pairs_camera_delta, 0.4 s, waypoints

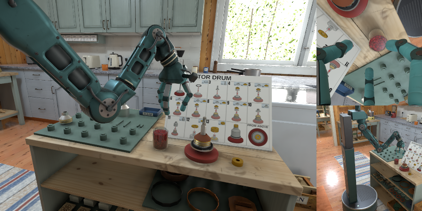R 46 7 627, -4 96 28, -99 1 -15, 68, tips 0 -42 153, 36 21 153, -37 21 153. Base. Camera 340, 3 -96 -28

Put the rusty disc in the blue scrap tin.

position x=+114 y=+13 z=-43 rotation rx=-0.5 ry=+11.4 rz=+2.8 thumb thumb_x=+0 thumb_y=+0 thumb_z=+0 index index_x=+0 index_y=+0 index_z=+0 middle middle_x=+0 middle_y=+0 middle_z=+0 | base forward=+0 left=+0 turn_left=+0.0
